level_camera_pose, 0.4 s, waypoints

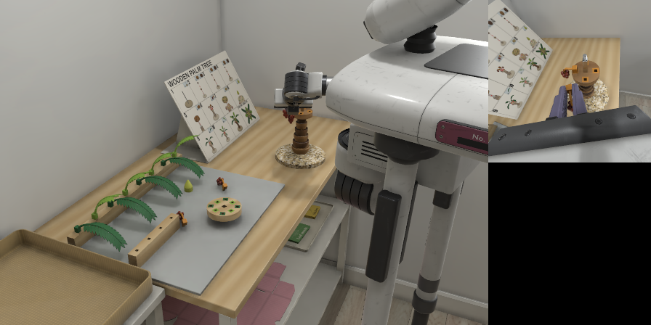R 140 569 1458, 2 60 80, 100 1 -3, 11. Base. Camera 774, 0 46 89, 100 1 0
R535642614502560580600501497011 B500500500

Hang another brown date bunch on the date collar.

R543639621521556580597501474000
